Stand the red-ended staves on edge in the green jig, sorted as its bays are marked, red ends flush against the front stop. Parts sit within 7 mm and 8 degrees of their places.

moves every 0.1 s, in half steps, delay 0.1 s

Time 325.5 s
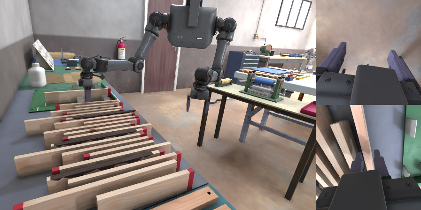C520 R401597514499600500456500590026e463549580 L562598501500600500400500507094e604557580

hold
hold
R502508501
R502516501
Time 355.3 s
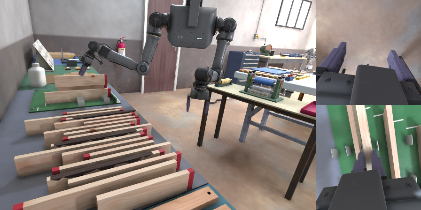C520 R367574579459588478453500588017e474557593 L562598501500600500400500507094e604557580

R480508550
R487504529
R493502512
hold
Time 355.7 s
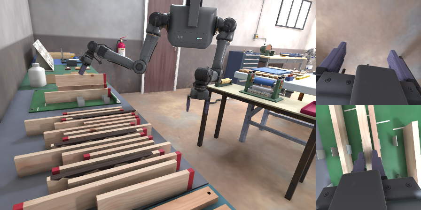C520 R362575590459588478453500588017e470555591 L562598501500600500400500507094e604557580

hold
R502514501499500502500
R502528501
R504534501497500501500
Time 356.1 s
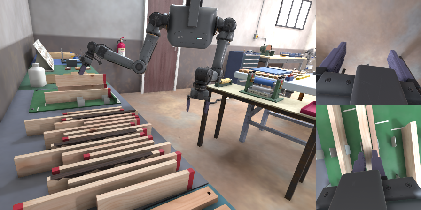C520 R361576591458588478453500588017e470555591 L562598501500600500400500507094e604557580

R501536503
R503552503499500502500
R505564504
R507554505499500502500
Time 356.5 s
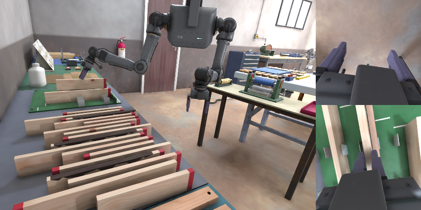C520 R362586591457587477453500588017e473555588 L562598501500600500400500507094e604557580

R507534505
R505520504
R502514501
R500506500
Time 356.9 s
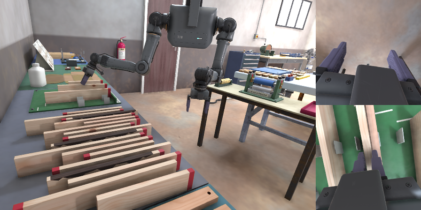C520 R363595592456587477453500588017e476555586 L562598501500600500400500507094e604557580

hold
hold
R500498500500500500510
R500500500500500500503
hold
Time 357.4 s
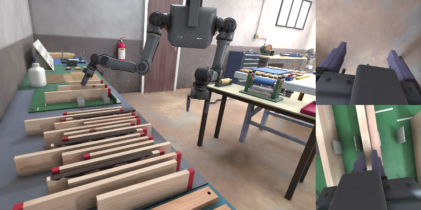C520 R363596592457587477453500588017e476556586 L562598501500600500400500507094e604557580

hold
hold
hold
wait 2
R506484502500500500506
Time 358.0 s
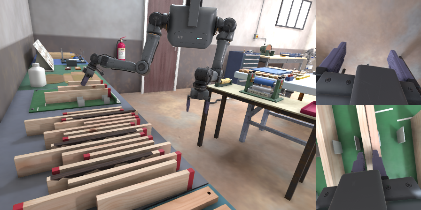C520 R363596592457587477453500588020e476556586 L562598501500600500400500507094e604557580

R512468502
R521450489
R531440469
R543454447
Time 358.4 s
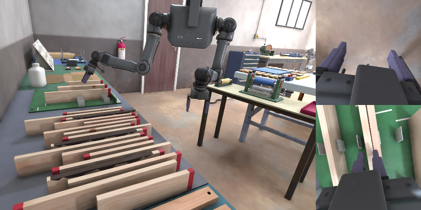C520 R366589591456587477453500588026e478556586 L562598501500600500400500507094e604557580

R550478429
R556494418
R554498416
R552498415
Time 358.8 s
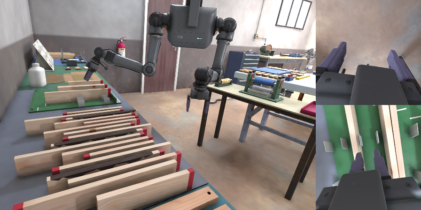C520 R377583577456587477453500588026e488559593 L562598501500600500400500507094e604557580

R551500412
R551500412
R549500412
R548498409
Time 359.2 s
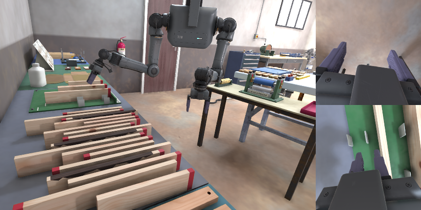C520 R388583558456587477453500589026e490561607 L562598501500600500400500507094e604557580

R546498408
R544500408
R544500408501500496500
R544500408504500489500
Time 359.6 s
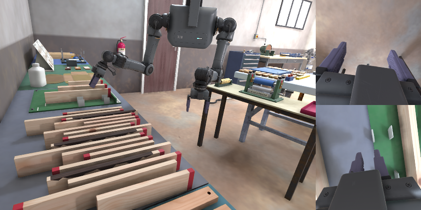C520 R399583538456587477453500589026e478560615 L562598501500600500400500507094e604557580

R541502406509498482500
R540502404511498476500
R539506406514500473500
R539518406515500469500
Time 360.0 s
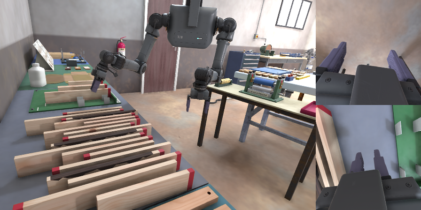C520 R408583517467593483453500588026e466556602 L562598501500600500400500507094e604557580

R536532407515500469500
R535548411513498471500
R527554420512500473500
R517546442509500480500
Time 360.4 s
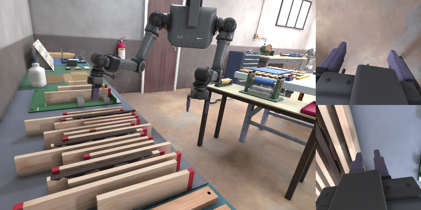C520 R416590497489599494453500588026e466549576 L562598501500600500400500507094e604557580

R507528462507500488500
R501516485
hold
R499502502
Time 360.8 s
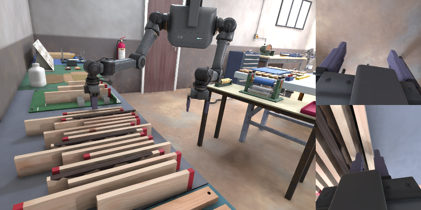C520 R418597487500600500453500588026e467541563 L562598501500600500400500507094e604557580

hold
hold
R500508500
R499516502500498500500
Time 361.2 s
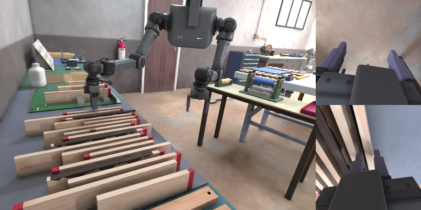C520 R418597488500600500453500588026e467541563 L562598501500600500400500507094e604557580

R500520500
R500520500
R502514501
R500508500
